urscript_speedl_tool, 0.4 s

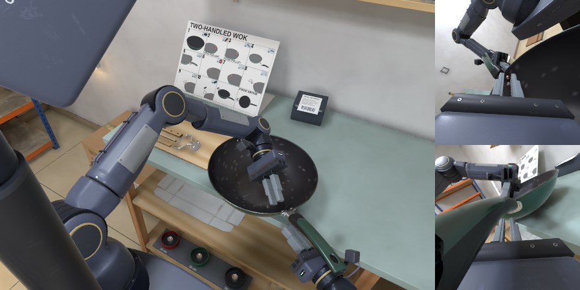R 186 687 429, -47 1 88, 81 39 43, 10. L 157 649 505, 18 28 -94, -59 80 12, 14. Base. Camera 746, 0 67 74, 100 0 0

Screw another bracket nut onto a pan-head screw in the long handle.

speedl(in_tool([0.005, 0.046, -0.065, -0.17, 0.01, -0.43]), a=5) # right
rq_move(232) # right
speedl(in_tool([0.100, -0.131, -0.077, 0.01, 0.02, -0.22]), a=5) # left
rq_move(223) # left
set_base([0.000, 0.000, 0.000])
